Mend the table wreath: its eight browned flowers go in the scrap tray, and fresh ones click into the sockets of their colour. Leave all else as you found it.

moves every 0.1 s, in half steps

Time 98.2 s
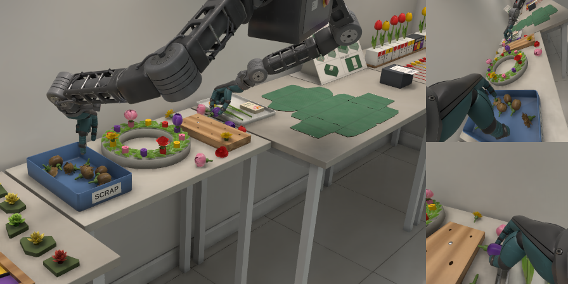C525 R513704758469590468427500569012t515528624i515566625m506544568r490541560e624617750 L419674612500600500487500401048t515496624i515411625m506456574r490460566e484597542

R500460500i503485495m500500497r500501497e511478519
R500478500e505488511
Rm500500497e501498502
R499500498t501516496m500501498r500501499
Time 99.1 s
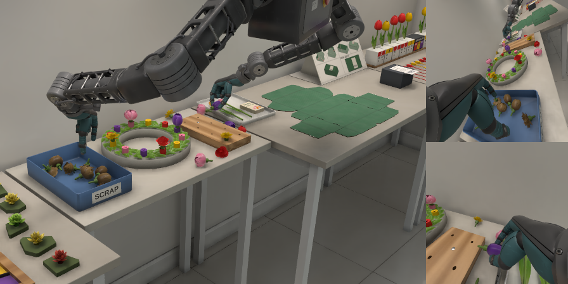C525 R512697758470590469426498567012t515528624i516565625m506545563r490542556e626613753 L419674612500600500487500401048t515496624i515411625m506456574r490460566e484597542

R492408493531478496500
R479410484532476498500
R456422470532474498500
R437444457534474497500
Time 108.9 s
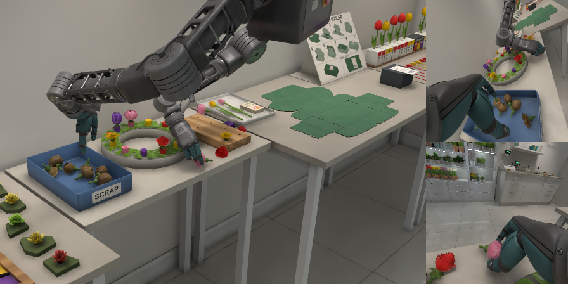C525 R499709663541591511526500403023t515520624i515572625m506544574r490540565e536631726 L419674612500600500487500401048t515496624i515411625m506456574r490459566e484597542

Rt501517496i502482496
Rt501517496m500500497r500500497
R500498500t501519496i502482496m500500497r500500497
R500490500m500500497
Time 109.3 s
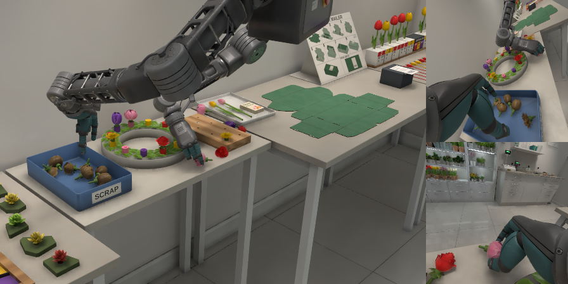C525 R499709663541591511526500403020t515522624i515570625m506544570r490540561e536631726 L419674612500600500487500401048t515496624i515411625m506456574r490459566e484597542

R500480500m500500497r500500497
R500468500m500500497
R500458500m500500497r500501497
R498452501
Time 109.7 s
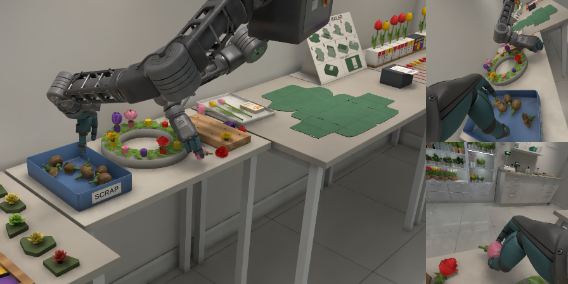C525 R499702663541591511526500403018t515523624i515568625m506544566r490541558e537631729 L419674612500600500487500401048t515496624i515411625m506456574r490460566e484597542

R498460501m500500497r500501498
R500478500
hold
Rm500501499r500501499
hold
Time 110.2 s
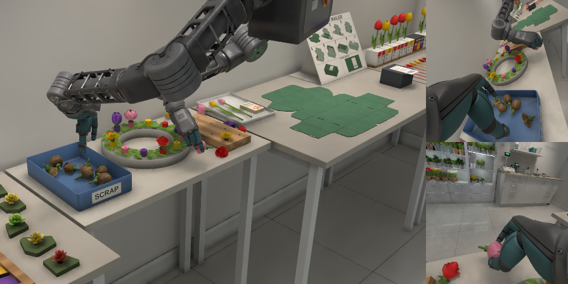C525 R499698663541591511526500403018t515523624i515568625m506544563r490542557e537631731 L420674612500600500487500401048t515496624i515411625m506456574r490459566e484597542

R499494498499500503500e497496508
R502468499497500512500
R503438501494502528500
R501420502491502536500
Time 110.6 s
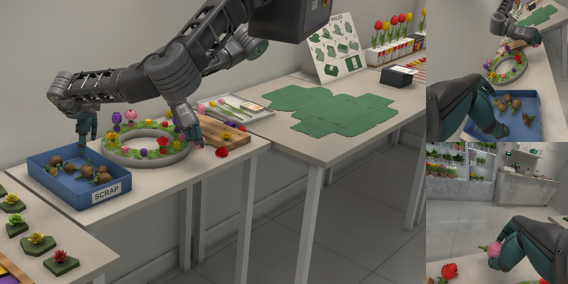C525 R499692662533594509526501403018t515523624i515568625m506545563r490543556e540631737 L419674612500600500487500401048t515496624i515411625m506456574r490459566e484597542

R492416502490502538500
R470424502490500538500
R450436502490500538500
R434456501490502538500
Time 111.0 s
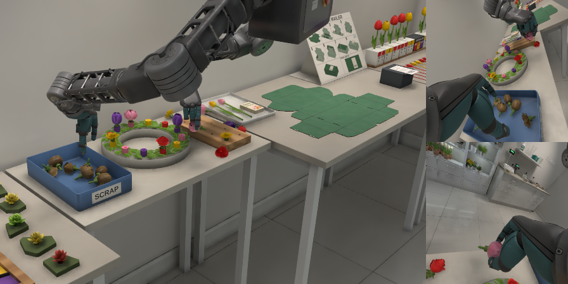C525 R493677663506600502525501403018t515523624i515568625m506545563r490543556e544629746 L419674612500600500487500401048t515496624i515411625m506456574r490460566e484597542

R425472501491502540500
R420488501491502540500
R419494502491502540500
R419498502491502540500
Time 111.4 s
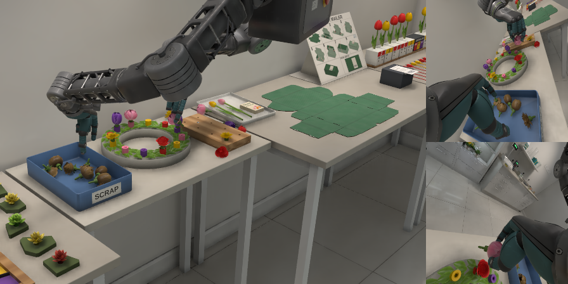C525 R476673663479598496523501403018t515523624i515568625m506545563r490543556e543628748 L419674612500600500487500401048t515496624i515411625m506456574r490459566e484597542

R418500500491502540500
R418506500491502540500
R418508500491502540500
R419512502491502540500
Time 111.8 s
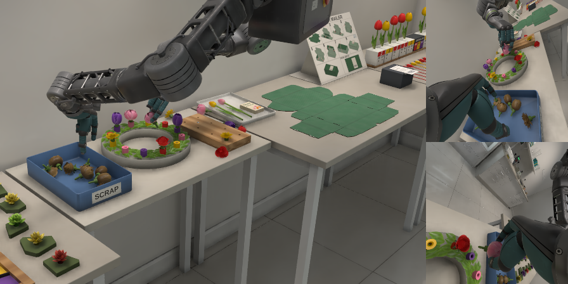C525 R458674662453588490522500402018t515523624i515568625m506545563r490543556e542628746 L419674612500600500487500401048t515496624i515411625m506456574r490459566e484597542

R419518504491500540500
R428534502491500540500
R437550499491502540500
R462568499491502540500
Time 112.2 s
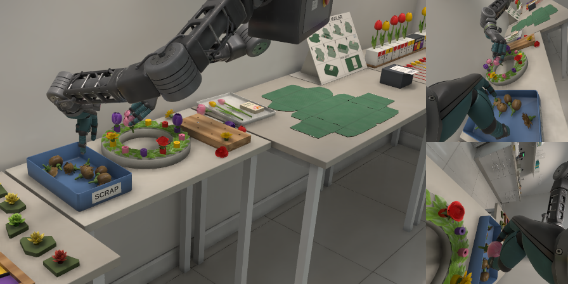C525 R442679662431571485521500402018t515523624i515568625m506545563r490543556e541630742 L419674612500600500487500401048t515496624i515411625m506456574r490460566e484597542

R485574501493502535500
R499554503495502522500
R501524502
hold
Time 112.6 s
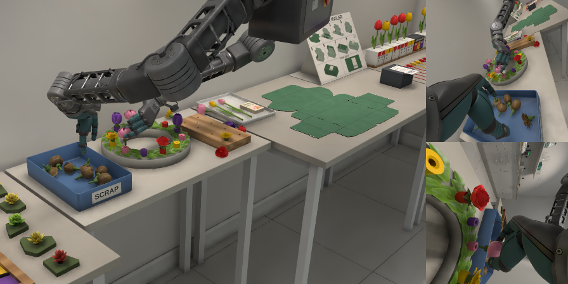C525 R440689662420557483520499402019t515523624i515569625m506545563r490543556e545633738 L420674612500600500487500401048t515496624i515411625m506456574r490460566e484597542

hold
hold
hold
R501500502499500503500
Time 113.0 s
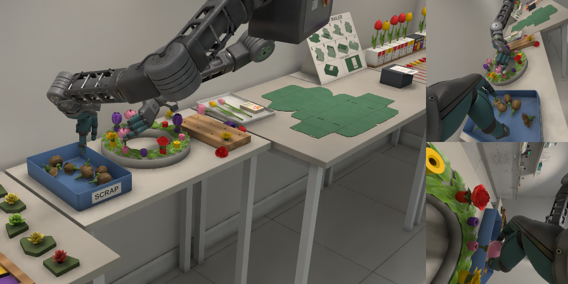C525 R440689662420557483520499402021t515522624i515570626m506545563r490543556e545633738 L419674612500600500487500401048t515496624i515411625m506456574r490460566e484597542

R502500504500500504500
R502508504500500504500
R501514502
R500520500
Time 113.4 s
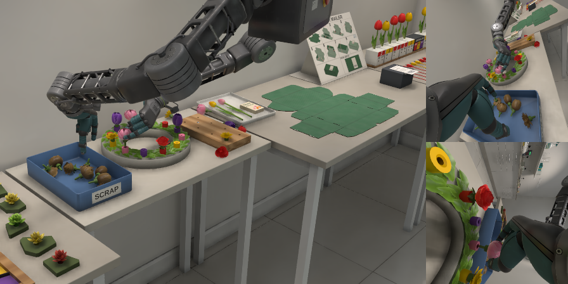C525 R440690663419555483520499402022t515520624i515571626m506545563r490543556e546633737 L419674612500600500487500401048t515496624i515411625m506456574r490459566e484597542

R500522500
R500522500
R502522499
R502518499
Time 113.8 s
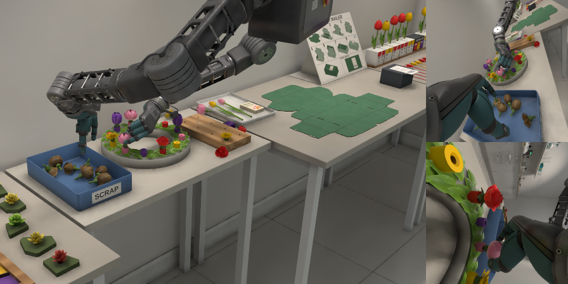C525 R440695663418555483520499402023t515520624i515571626m506545563r490543556e546634734 L419674612500600500487500401048t515496624i515411625m506456574r490460566e484597542

R503514501t502519496i502481495r500501500
R504514503
R505514502t506519496
R504514503
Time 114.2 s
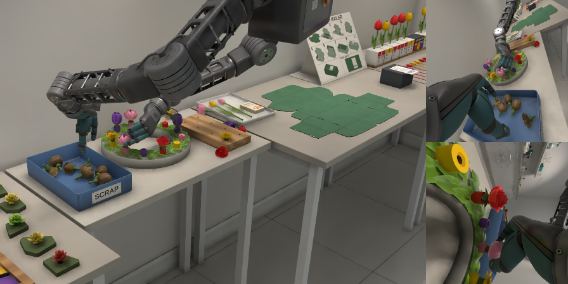C525 R440696663418555483520499402023t512520624i514571625m506545563r490543556e546634733 L419674612500600500487500401048t515496624i515411625m506456574r490460566e484597542

R504512503
hold
hold
R503506501t504510499i502490498
R500504500t499500500i500499500
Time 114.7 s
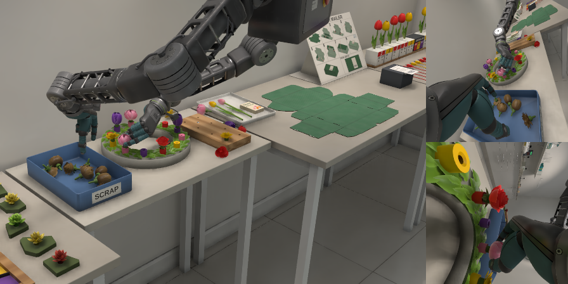C525 R440696663418555483520499402023t512520624i514571626m506545563r490543556e546634733 L419674612500600500487500401048t515496624i515411625m506456574r490460566e484597542

R500502500t500498500i500502500
Rt500496500i500504500
R498498501t501490500i500511500m500499503r500499502
R498492501t502485500i500516500m500500506r500498506
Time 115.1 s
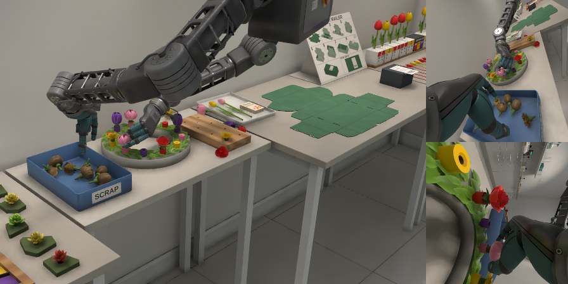C525 R440696663418555483520499402034t513513624i514580626m506544565r490543557e546634733 L419674612500600500487500401048t515496624i515411625m506456574r490460566e484597542

R499464498499500498500t502490500i501512500m500500506r500497507
R505440502501500497500t502496500i501505500m500500506r500498506
R529436515501498493500m500499505r500499504
R563452529504496489500m500499504r500500503
